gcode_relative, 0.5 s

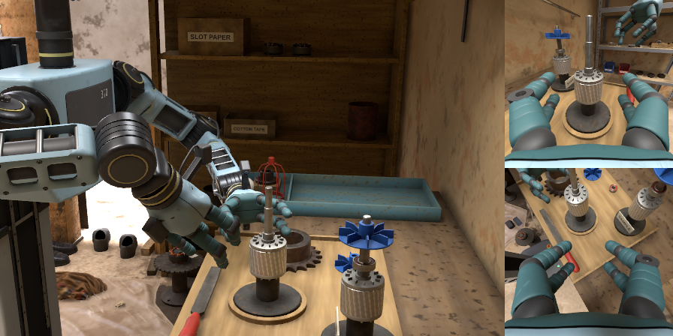R 419 -283 1009, 30 57 -76, 88 -48 0, 45, tips 19 -31 131, 19 30 131, -19 31 131, -19 -31 130. L 448 -45 944, 40 -91 0, -91 -40 0, 93, tips 18 55 131, 19 -54 131, -19 -54 131, -19 55 131. Camera 605 -1007 1346, -16 94 -29, 98 17 0

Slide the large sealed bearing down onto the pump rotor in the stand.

T1 G91 G1 X0.0 Y0.0 Z0.0 A0.0 B0.0 C0.0 S45.6
T2 G91 G1 X0.6 Y-0.2 Z57.1 A0.2 B0.1 C0.0 S81.1
T2 M100 (thumb) 0.0 -6.4 0.0
T2 M100 (index) 0.0 7.4 -0.2
T2 M100 (middle) 0.0 6.0 -0.2
T2 M100 (ring) 0.0 -6.3 -0.1
